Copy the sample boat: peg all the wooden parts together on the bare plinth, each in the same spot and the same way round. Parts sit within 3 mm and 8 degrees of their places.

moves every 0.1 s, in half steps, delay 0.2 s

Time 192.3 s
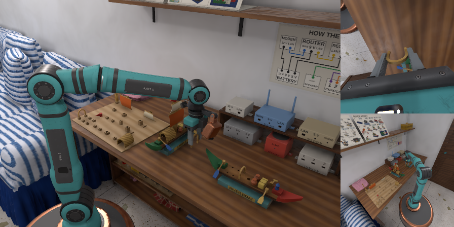C528 R531664495499600500566500575049

R628516428
R623524428499500498500
R610540432
R592554442
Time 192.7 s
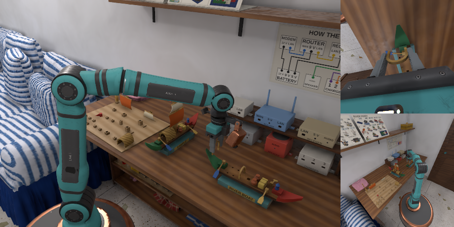C528 R552666484499600501566499576049

R564562458
R539562474
R518548487
R505532493
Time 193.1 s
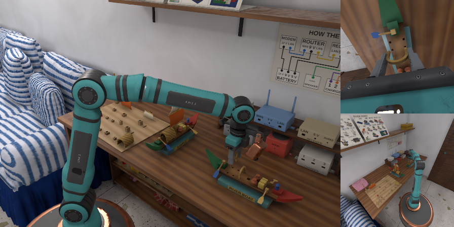C528 R567675475499600501565500576049

R499516498
hold
hold
hold
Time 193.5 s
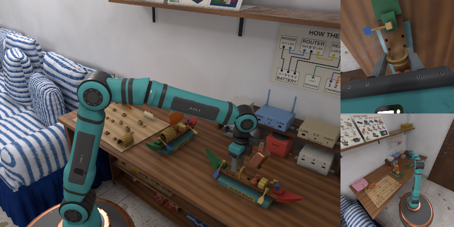C528 R568681474500600501566500576049

hold
hold
hold
R496496501
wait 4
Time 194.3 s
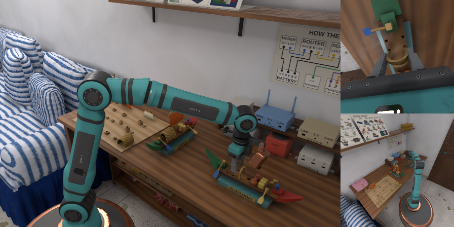C528 R568681474500600501566500576049

R497500500499500498500
R497504500
R497508500
R497510500499500498500
R498510501
R498510501
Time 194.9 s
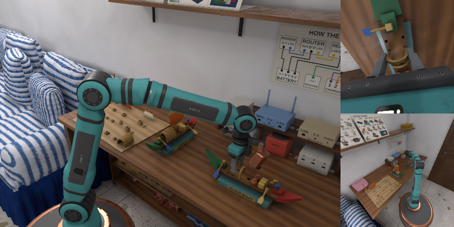C528 R568682474500600500566500576049

hold
R497504500
hold
hold
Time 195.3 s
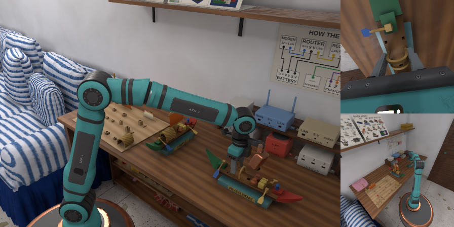C528 R568683474501600500565500576049

hold
R497502500
R497506500
R497512500
R497512500
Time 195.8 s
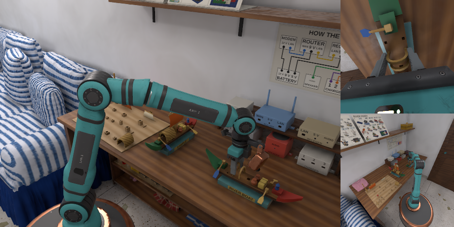C528 R568684474501600500566500576049

hold
hold
hold
R498502501500500500510
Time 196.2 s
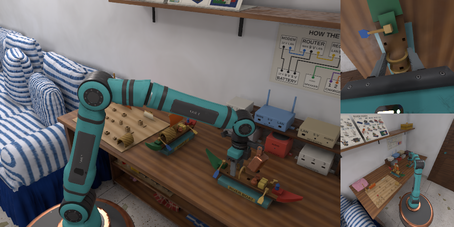C528 R568686474501600500566500576049

R498502501500500500509
hold
hold
hold
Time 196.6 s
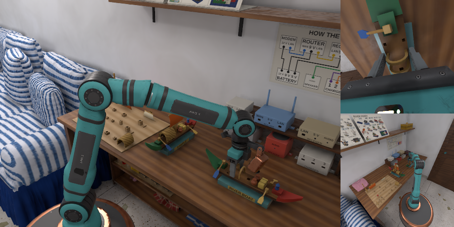C528 R568687474501600500566500576058

hold
R499480498
R499460498
R499440498
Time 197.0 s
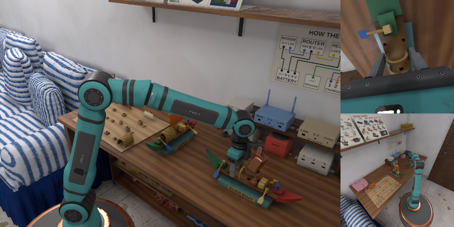C528 R568686474501600500566500576058

R494428500
R482428510
R463434522
R433450542
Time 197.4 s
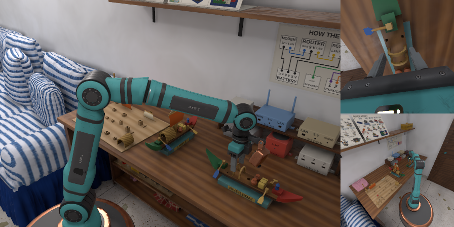C528 R568676475501600500566500576058

R405464559
R385478569
R373488574500500500504
R369496572
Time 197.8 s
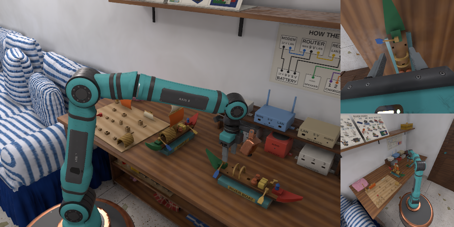C528 R555670483501600499566500576058

R365500570
R364500569
R362500567501502502500
R362500567
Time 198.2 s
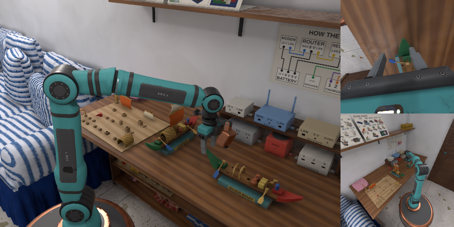C528 R534670494501600499566500575062

R363500565
R363500565
R362500564
R362500567
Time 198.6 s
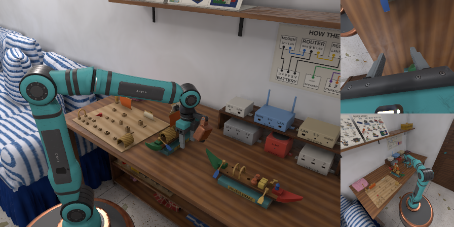C528 R513670505501600499566500575062

R362500567
R363500569
R366500569
R367500573501502501500
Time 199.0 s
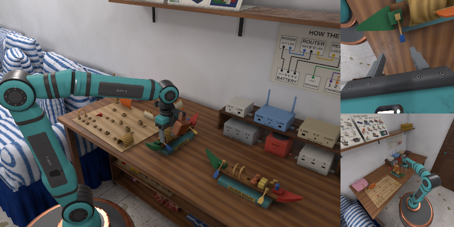C528 R491671516501600499566500575062

R368500575
R370500576
R372500579
R374500585
